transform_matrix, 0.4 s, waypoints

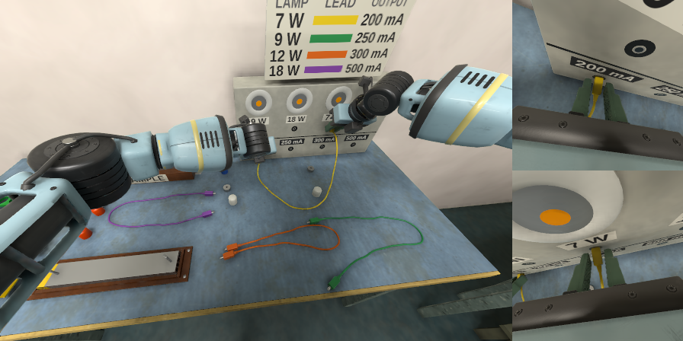R 723 -257 141, 60 15 -79, 11 -99 -10, 22. L 696 -8 54, 67 -6 -74, 11 -98 18, 20. Base. Head 0 46. Camera 212 0 460, 70 0 -72, 0 -100 0
right matrix: 0.791 0.111 0.601 0.723 0.028 -0.989 0.146 -0.257 0.611 -0.098 -0.786 0.141; gripper: 0.022
left matrix: 0.733 0.106 0.672 0.696 0.198 -0.978 -0.061 -0.008 0.651 0.177 -0.738 0.054; gripper: 0.020
base: 0.000 0.000 0.000
head: 0.001 0.798

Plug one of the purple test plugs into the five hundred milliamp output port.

right matrix: 0.792 0.111 0.600 0.719 0.028 -0.989 0.146 -0.257 0.610 -0.099 -0.787 0.144
left matrix: 0.733 0.108 0.671 0.691 0.199 -0.978 -0.060 -0.008 0.650 0.177 -0.739 0.057; gripper: 0.027
